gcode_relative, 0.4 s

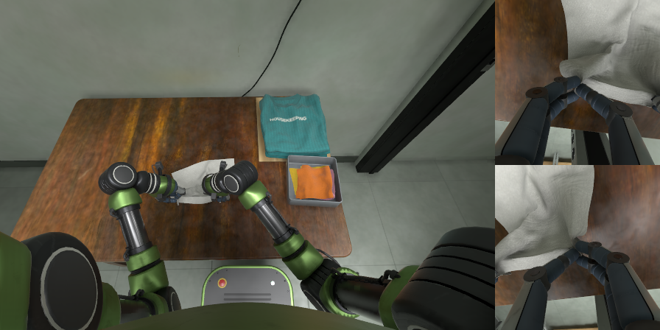R 403 104 106, 11 6 -99, -13 -99 -7, 0, tips 0 -7 146, 12 6 147, -12 4 147. L 397 257 113, 11 -5 -99, 17 -98 7, 0, tips 0 7 145, 12 -5 147, -12 -4 147. Base. Head 0 60. Camera 99 1 859, 50 0 -87, 0 -100 0

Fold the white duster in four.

T1 G91 G1 X-17.5 Y-24.6 Z25.4 A0.6 B-1.9 C-2.7 S0.0
T2 G91 G1 X-13.7 Y-21.8 Z20.9 A-1.1 B-1.8 C1.4 S0.0
